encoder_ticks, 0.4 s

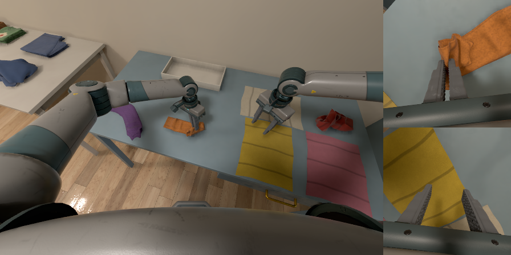R joints 86 57 -108 119 -103 72 -59, 502 -314 988, 1 0 -100, 84 55 1, 60. L joints 66 15 -93 83 78 -73 23, 563 -22 882, -13 -14 -98, 69 69 -20, 8. Torso joints 873. Base. Head 0 58. Camera 125 -2 1583, 53 0 -85, 0 -100 0
3021,2701,821,3398,871,2869,1374,60,2802,2215,992,2988,2938,1212,2314,8,873,0,0,2048,2048,2707

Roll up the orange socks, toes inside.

3021,2701,821,3398,871,2868,1373,60,2764,2264,1065,2929,3045,1244,2259,5,873,0,0,2048,2050,2707
